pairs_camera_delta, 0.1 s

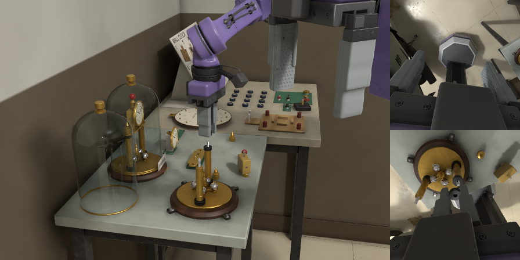R 29 -2 1028, 2 93 38, 47 -34 81, 17. L 123 -42 464, 2 93 37, -44 -33 84, 94. Base. Camera 551, -2 -93 -37

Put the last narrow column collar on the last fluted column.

R: position x=-16 y=+10 z=-66 rotation rx=-0.3 ry=-0.1 rz=+0.2 grip=-17 | L: position x=+0 y=+0 z=+0 | base forward=+0 left=+0 turn_left=+0.0
